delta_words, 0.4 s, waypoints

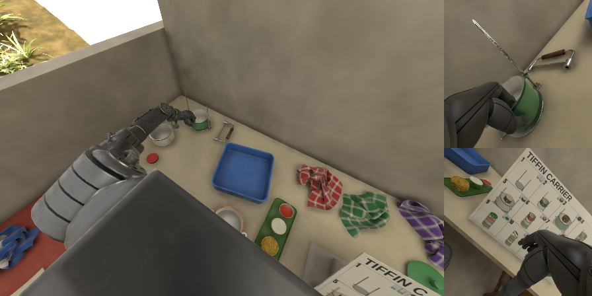R 332 558 -295, 0 100 0, 57 0 82, 81, tips 13 -10 103, 18 89 104, 3 90 105, -11 90 102, -24 88 86. L -173 632 613, 15 98 12, -76 20 -62, 2, tips 15 -29 104, 17 -44 106, 3 -44 104, -11 -44 102, -22 -50 91. Base. Head 35 55. Camera 1475, 0 82 57, 100 0 0

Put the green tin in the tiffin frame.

R right 0 L right 0 tipaway 0 open 33t498515500i500480498m500483501r500484500l499487501 B500500500
